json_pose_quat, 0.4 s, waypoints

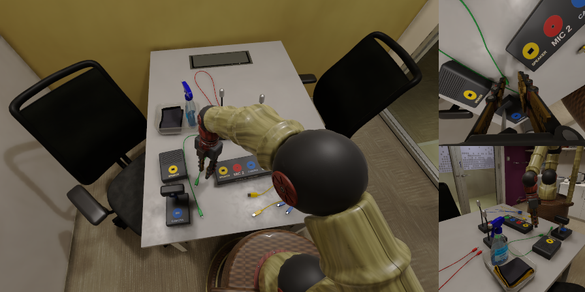R 403 270 84, -17 10 -98, -55 -83 1, 28. Base. Head 3 58. Camera 44 198 855, 53 3 -85, 5 -100 0
{"arm": {"position": [0.403, 0.270, 0.084], "rotation": [0.024, -0.953, 0.288, 0.097], "gripper": 0.028}, "base": [0.000, 0.000, 0.000], "head": [0.054, 1.013]}

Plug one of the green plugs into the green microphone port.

{"arm": {"position": [0.394, 0.305, 0.079], "rotation": [0.008, -0.988, 0.116, 0.104]}, "head": [0.051, 1.013]}
